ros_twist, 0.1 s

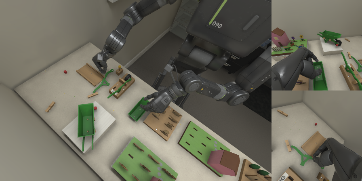R 321 -445 866, 12 20 -97, 7 -98 -20, 0, tips 14 36 124, 18 47 124, 7 44 68, -10 42 60, -21 40 55. L 389 -150 916, 1 -56 -83, -100 -1 0, 13, tips 15 -27 124, 16 -67 126, 6 -43 75, -10 -40 66, -21 -39 60. Base. Camera 649 -136 1457, -47 -13 -87, -48 87 13

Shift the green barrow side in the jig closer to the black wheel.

right_twist: {linear: {x: -0.060, y: 0.000, z: -0.041}, angular: {x: -0.47, y: 0.24, z: 0.24}}
right_gripper: {position: 0.000}
right_thumb: {thumb_x: 0.000, thumb_y: 0.000, thumb_z: 0.000}
right_index: {index_x: 0.000, index_y: 0.000, index_z: 0.000}
right_middle: {middle_x: 0.000, middle_y: 0.000, middle_z: 0.000}
right_ring: {ring_x: 0.000, ring_y: 0.000, ring_z: 0.000}
right_little: {little_x: 0.000, little_y: 0.000, little_z: 0.000}
left_twist: {linear: {x: 0.000, y: 0.000, z: 0.000}, angular: {x: 0.00, y: 0.00, z: 0.00}}
left_gripper: {position: 0.013}
left_thumb: {thumb_x: 0.000, thumb_y: 0.000, thumb_z: 0.000}
left_index: {index_x: 0.000, index_y: 0.000, index_z: 0.000}
left_middle: {middle_x: 0.000, middle_y: 0.000, middle_z: 0.000}
left_ring: {ring_x: 0.000, ring_y: 0.000, ring_z: 0.000}
left_little: {little_x: 0.000, little_y: 0.000, little_z: 0.000}
cmd_vel: {linear: {x: 0.000, y: 0.000}, angular: {z: 0.00}}
